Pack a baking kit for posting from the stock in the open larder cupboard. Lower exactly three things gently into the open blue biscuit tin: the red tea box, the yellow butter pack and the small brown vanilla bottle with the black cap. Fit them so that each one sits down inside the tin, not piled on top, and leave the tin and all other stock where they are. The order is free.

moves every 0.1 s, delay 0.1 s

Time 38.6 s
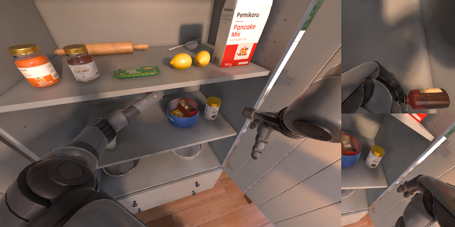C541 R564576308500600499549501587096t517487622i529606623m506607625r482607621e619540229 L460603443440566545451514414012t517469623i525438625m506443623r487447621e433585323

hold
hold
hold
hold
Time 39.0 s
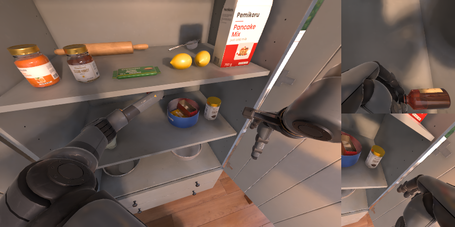C541 R564576308500600499549501587096t517487622i529606623m506607625r482607621e619540228 L460603443440566545451514414012t516469623i525438625m506443624r487447621e433585323

hold
L507496494503500501500
L515492487505500502500e495503496
L521490482507500502500e495504496
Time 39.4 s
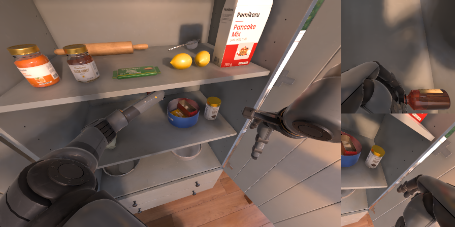C541 R564576308500600499549501587096t517487622i529606623m506607625r482607621e619540228 L462602441440565547451516414012t516469623i525438625m506443624r487447621e433585322

L525487479508500502500
L529485475509500503500
L532483472510499503500
L534481470511500503500
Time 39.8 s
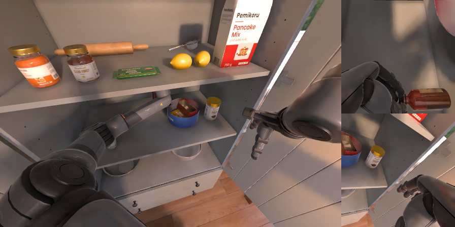C541 R564576308500600499549501587096t517487622i529606623m506607625r482607621e619540228 L473596432437556554450525417012t516469623i525438625m506443624r487447621e431588320

L535480468511500503500
L535481467510500502500
L536483467509500502500t504486496i499514495m500501499e512505501
L534486468507500502500e513504502
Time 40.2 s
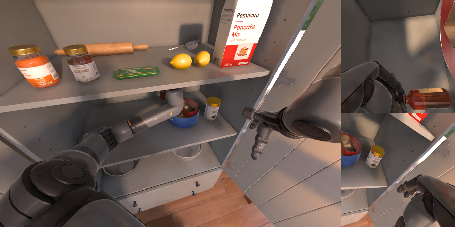C541 R564576308500600499549501587096t517487622i529606623m506607625r482607621e619540229 L490587417435543563449537422012t516469623i525438625m506443624r487447621e436592319

L532490470505500501500e515505501
L528494474503500500500
L524499477502500499500
L519502481
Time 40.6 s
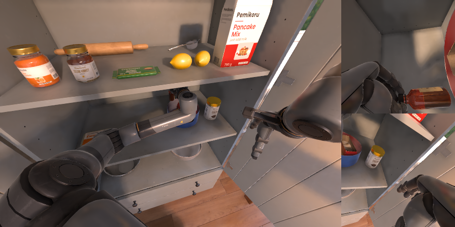C541 R564576308500600499549501587096t517487622i529606623m506607625r482607621e619540229 L501584406435539565449541425012t517469623i525438625m506443624r487447621e440594319

L514503486
L508502492
hold
hold
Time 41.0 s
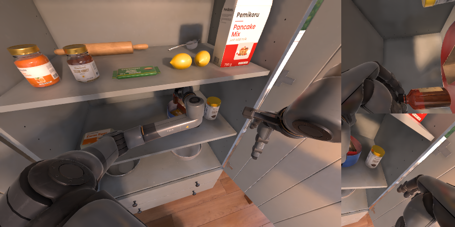C541 R564576308500600499549501587096t517487622i529606623m506607625r482607621e619540229 L507585401435539566449542425012t517469623i525438625m506443624r487447621e444596318

hold
hold
L500499500
L499500499498499500500
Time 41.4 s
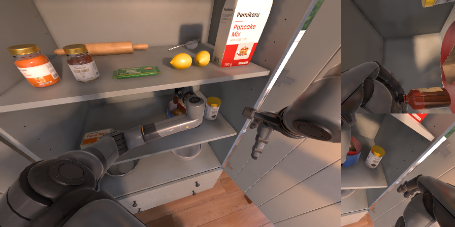C541 R564576308500600499549501587096t517487622i529606623m506607625r482607621e619540229 L507585401435539565449541425012t517469623i525438625m506443624r487447621e445596318

L498503498495498501500
L497506499494497502500
L497508502493497502500
L497510507492498501500
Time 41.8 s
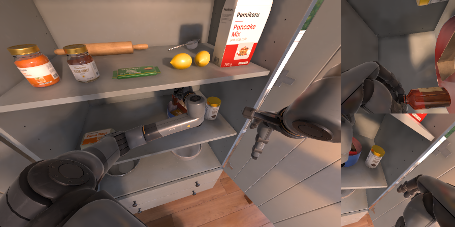C541 R564576308500600499549501587096t517487622i529606623m506607625r482607621e619540229 L506587401433543560451535420012t517469623i525438625m506443624r487447621e446596318

L497513512492499499500
L497515514493500498500
L498516512495501499500m500500501
L498516510496502499500
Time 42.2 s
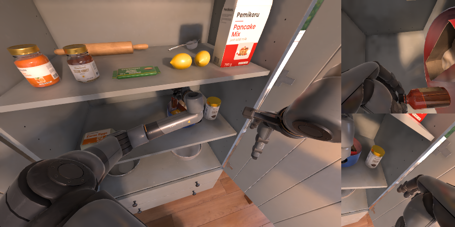C541 R564576308500600499549501587096t517487622i529606623m506607625r482607621e619540228 L504594406433550554452526416012t517469623i525438625m506443624r487447621e448596319

L499517508496502498500
L499516506497501498500t503487496m500503498
L499515504497501499500e497500499
L499514503497502499500
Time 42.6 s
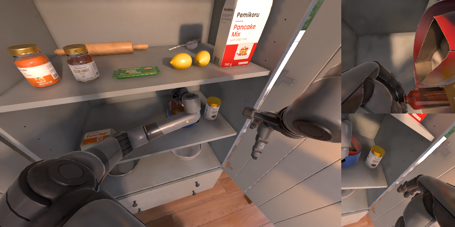C541 R564576308500600499549501587096t517487622i529606623m506607625r482607621e619540229 L504601409435554553451523416012t517469623i525438625m506444624r487447621e448597318

L499512502498501499500
L500510501
L501508501499501500500
L500507500
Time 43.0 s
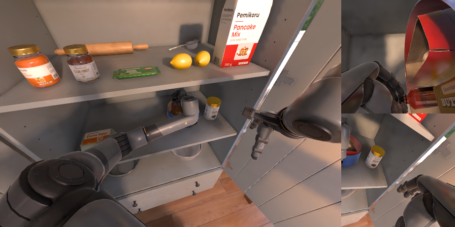C541 R564576308500600499549501587096t517487622i529606623m506607625r482607621e619540228 L504607410436556552450521416012t518470623i525438625m506444624r487447621e448598317

L499506500
L500504499
L500504499
hold
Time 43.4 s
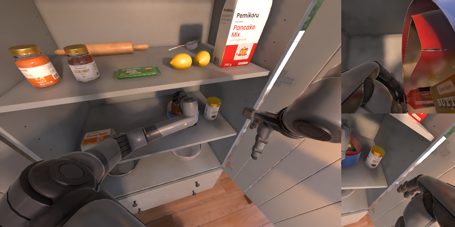C540 R564576308500600499549500587096t517487622i529606623m506607625r482607621e619540229 L504608410436556553449521416012t517469623i525438625m506443624r487447621e447598317

hold
Lt501493499i499507498m500501500
Lt501500500i500501500m500501500
Lt500501500i500499500m500499500r500499500
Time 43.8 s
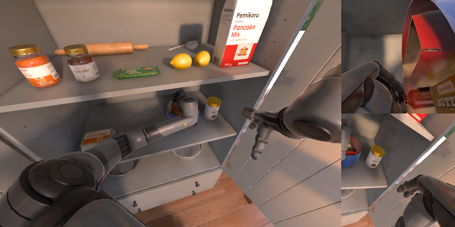C540 R564576308500600499549500587096t517487622i529606623m506607625r482607621e619540229 L504608410436556553449521416013t517470623i525438625m506443624r487447621e447598317

Lt500502500i500499500m500498500r500498500
L500504500t500502500i500499500m500497500r500497500
Lt500503500i500498499m500497500r500496500
Lt500508500i501491499m500490500r499489500
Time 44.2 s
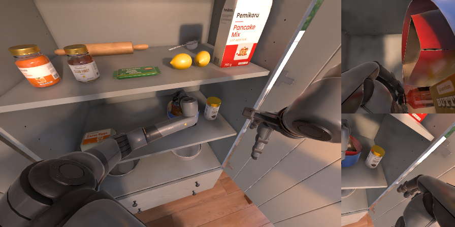C540 R564576308500600499549500587096t517487622i529606623m506607625r482607621e619540229 L504608410436556553449521416017t517472623i525435626m506442623r487444621e447598317

Lt500508500i501489498m500487500r499485500
Lt500505500i501492499m500484501
Li500498500m500484501r499492500
Li500502501m500488501
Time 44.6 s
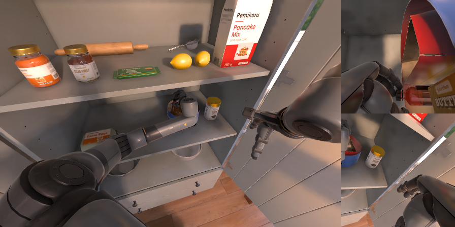C540 R564576308500600499549501587096t517487622i529606623m506607625r482607621e619540229 L504609410436556552449520416036t517479623i526425624m506428623r485430621e447598317

Lm500496501r500498500
L500496500m500505501
L500490500m500507500
L500484500
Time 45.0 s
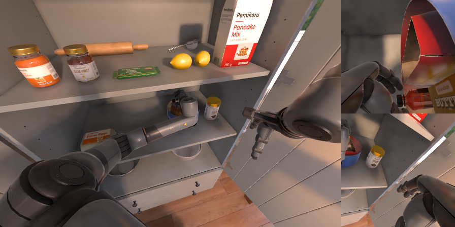C541 R564576308500600499549501587096t517487622i529606623m506607625r482607621e619540229 L504607410436556552449520416037t517479623i526427625m506424625r485427621e447598317

L499480500
L497483493m500501500
L492492481
L487499470501499500500
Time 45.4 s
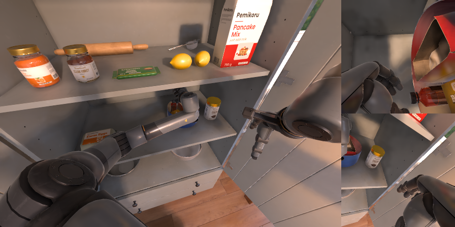C541 R564576308500600499549501587096t517487622i529606623m506607625r482607621e619540229 L503601408436557553449520416036t517479623i526427625m506426624r485427621e447597318

L484502462e475510486
L482504458
L481506455
L480507454
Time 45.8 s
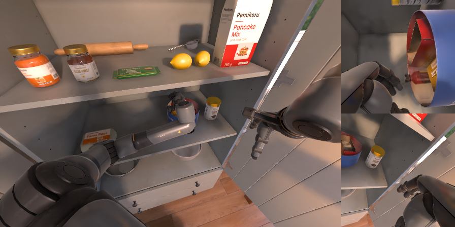C541 R564576308500600499549501587096t517487622i529606623m506607625r482607621e619540229 L496602391436556553449521417036t517479623i526427625m506427624r485427621e437601312

L480506454
L480506454499499500500
L480507454e474504476
L481506456e475502477
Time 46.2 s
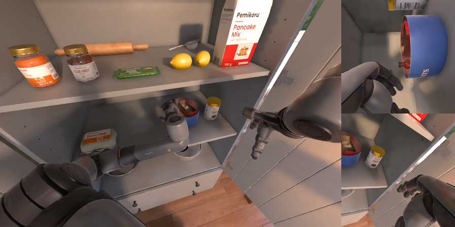C541 R564576308500600499549501587096t517487622i529606623m506607625r482607621e619540229 L488605371436556553449521417036t517479623i526427625m506427624r485427621e425606301

L482505460499499500500e479502478
L485505465e482502481
L487504471e487503481
L491503480e493505482
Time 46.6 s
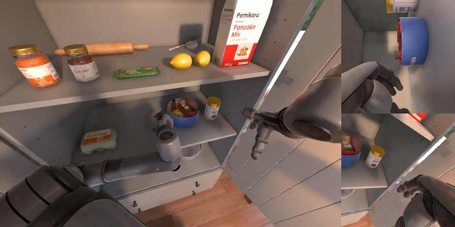C540 R564576308500600499549501587096t517487622i529606623m506607625r482607621e619540229 L481607355437556553449521417036t517479623i526427625m506427624r485427621e415606292

L496501491
hold
hold
hold
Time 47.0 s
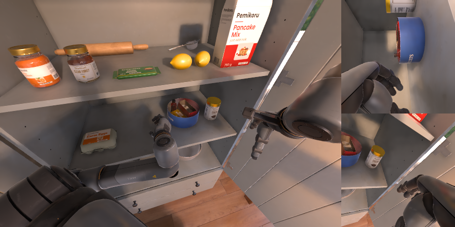C540 R564576308500600499549501587096t517487622i529606623m506607625r482607621e619540229 L479608351436556552449521416036t517479623i526427625m506427624r485427621e413608287

hold
hold
hold
hold
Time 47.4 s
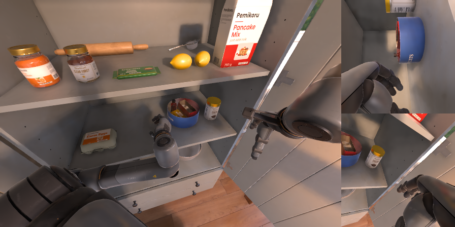C540 R564576308500600499549501587096t517487622i529606623m506607625r482607621e619540229 L479608351436556552450520416036t517479623i526427625m506427624r485427621e413608287

hold
hold
hold
hold
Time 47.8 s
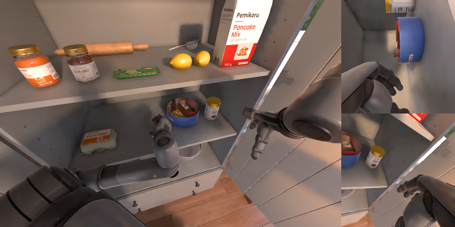C541 R564576308500600499549501587096t517487622i529606623m506607625r482607621e619540229 L479608351436556552450520416036t517479623i526427625m506427624r485427621e413608287

done
